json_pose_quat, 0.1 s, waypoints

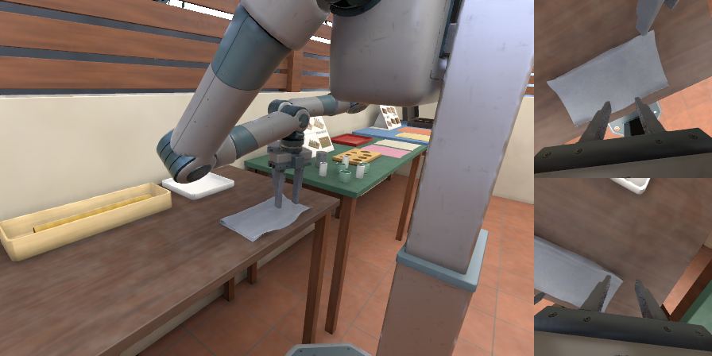R 449 -190 66, -5 0 -100, 30 -95 -1, 56. L 316 -59 65, 2 0 -100, -29 -96 0, 56. Base. Camera -155 619 430, 60 -73 -33, -76 -65 4
{"right": {"position": [0.449, -0.190, 0.066], "rotation": [0.004, -0.988, -0.152, 0.023], "gripper": 0.056}, "left": {"position": [0.316, -0.059, 0.065], "rotation": [0.001, 0.989, -0.149, 0.011], "gripper": 0.056}, "base": [0.000, 0.000, 0.000]}

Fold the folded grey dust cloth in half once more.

{"right": {"position": [0.445, -0.188, 0.066], "rotation": [0.002, -0.998, -0.060, 0.022], "gripper": 0.057}, "left": {"position": [0.324, -0.125, 0.062], "rotation": [0.000, 0.998, -0.057, 0.019]}, "base": [0.000, 0.000, 0.001]}
